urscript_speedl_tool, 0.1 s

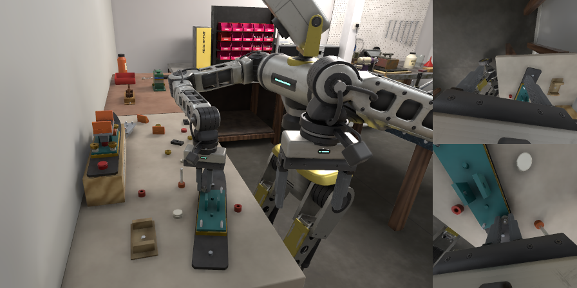R -19 471 715, -1 100 0, -99 -1 13, 16. L 169 297 416, 0 100 0, -100 0 1, 88. Base. Camera 514, 1 42 91, 100 -3 0

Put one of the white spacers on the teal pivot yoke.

speedl(in_tool([0.003, 0.001, 0.016, 0.00, 0.00, 0.00]), a=5) # right
rq_move(255) # right
speedl(in_tool([0.000, 0.000, 0.000, 0.00, 0.00, 0.00]), a=5) # left
rq_move(51) # left
set_base([0.000, 0.000, 0.00])
